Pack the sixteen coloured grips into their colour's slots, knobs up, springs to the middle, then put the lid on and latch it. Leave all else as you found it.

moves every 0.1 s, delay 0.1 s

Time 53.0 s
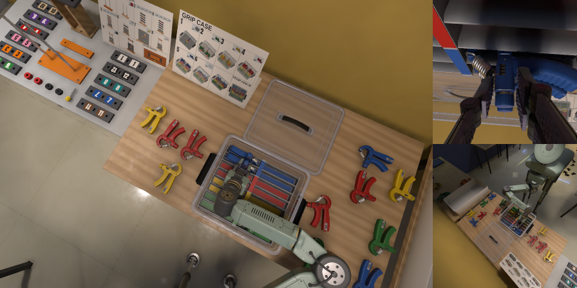C576 R528748288537571561411506546034e581691203

hold
hold
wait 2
R500488500
R498475501499500501500
R490465507496500505500e495488504
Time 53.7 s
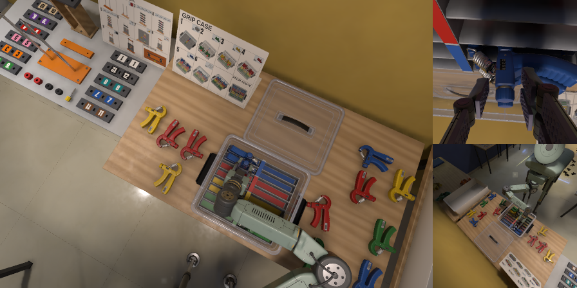C576 R528742288536571560411506546036e580688202

R480463514491499509540e491490513
R466468522487497513500e481492528
R456477528484497514500e473496540
R449487531483497514500e464500548
R448495531483498512500e458503549
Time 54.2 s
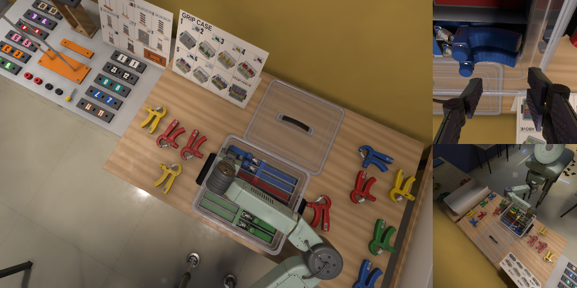C576 R509728299517589542409497542060e569685218

R446502530483498510500e452507549
R447509528484498508500
R448518527484499507500
R451526524485499505500
R458536520487499503500
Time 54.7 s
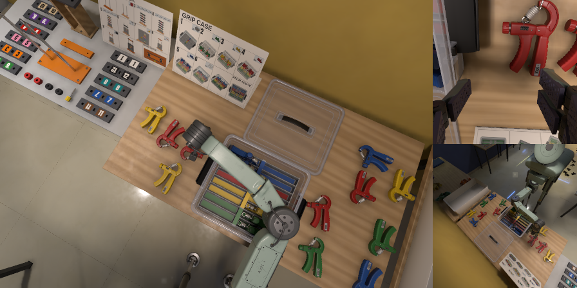C576 R481735314502599511409497540076e540690242

R469541515490499501500
R482538509494500500500
R493528504
R500515502501500500500
R501505501
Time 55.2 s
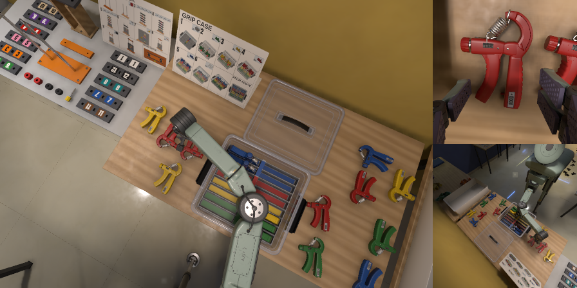C576 R471751318501600501408500540077e527698247

hold
hold
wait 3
R501499500
hold
hold
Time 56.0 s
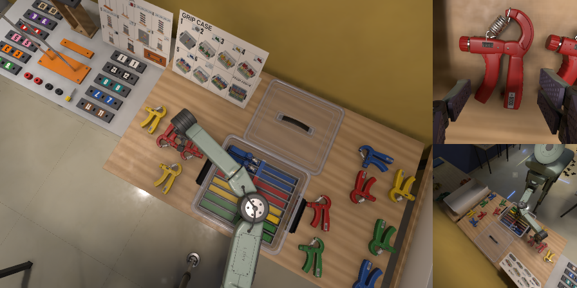C576 R472751318501600501408500540076e527698247

hold
R500511500
R500523499
R500530499
R500529500
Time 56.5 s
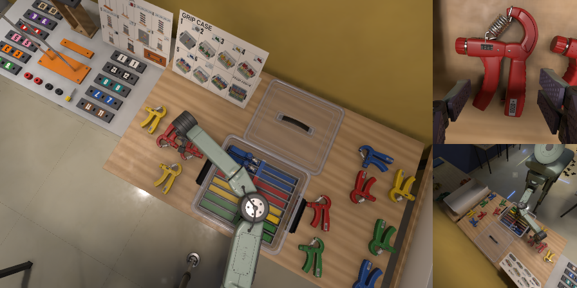C576 R472758318501600501408500540076e528702247

R500523500
R499516500
R499508500
R500502500
hold
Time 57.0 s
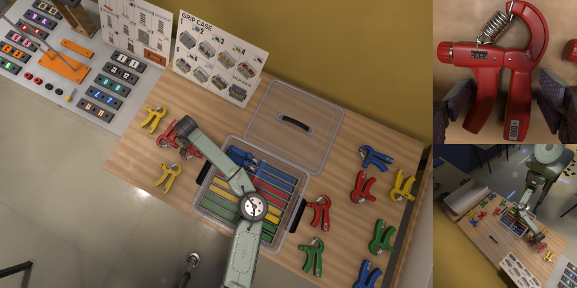C576 R472766318501600501408500540076e528705247

R500500500500500500471
hold
hold
hold
hold
